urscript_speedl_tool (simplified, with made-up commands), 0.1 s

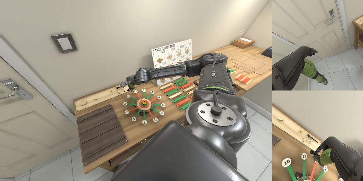R -37 517 483, -3 100 5, -48 -6 87, 0, tips 15 35 124, 16 55 125, 7 44 65, -10 42 57, -22 41 52. L -570 263 -174, 0 100 0, 66 0 -75, 96, tips 15 12 123, 21 -106 124, 4 -106 125, -13 -107 122, -28 -104 102. Base. Head -41 48. Camera 607, 0 74 67, 100 0 0

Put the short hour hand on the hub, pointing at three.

right: speedl(in_tool([-0.127, -0.253, -0.026, 0.00, 0.00, 0.00]), a=5)
right: rq_move(255)
right: set_thumb([0.000, 0.000, 0.000])
right: set_index([0.000, 0.000, 0.000])
right: set_middle([0.000, 0.000, 0.000])
right: set_ring([0.000, 0.000, 0.000])
right: set_little([0.000, 0.000, 0.000])
left: speedl(in_tool([0.000, 0.000, 0.000, 0.00, 0.00, 0.00]), a=5)
left: rq_move(0)
left: set_thumb([0.000, 0.000, 0.000])
left: set_index([0.000, 0.000, 0.000])
left: set_middle([0.000, 0.000, 0.000])
left: set_ring([0.000, 0.000, 0.000])
left: set_little([0.000, 0.000, 0.000])
set_base([0.000, 0.000, 0.00])
set_head([0.00, 0.00])
